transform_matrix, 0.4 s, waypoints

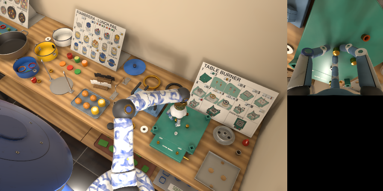R 580 8 917, 0 1 -100, 8 -100 -1, 30, tips 0 -23 146, 19 11 146, -20 12 147. Base. Camera -85 -157 2079, 50 29 -81, 50 -86 1
matrix: 0.997 0.076 0.003 0.580 0.076 -0.997 0.010 0.008 0.003 -0.009 -1.000 0.917; gripper: 0.030; thumb: 0.000 -0.023 0.146; index: 0.019 0.011 0.146; middle: -0.020 0.012 0.147
base: 0.000 0.000 0.000

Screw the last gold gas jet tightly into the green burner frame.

matrix: 0.575 0.818 -0.001 0.581 0.818 -0.575 0.013 0.007 0.010 -0.008 -1.000 0.918; thumb: 0.000 -0.023 0.147; index: 0.019 0.012 0.147
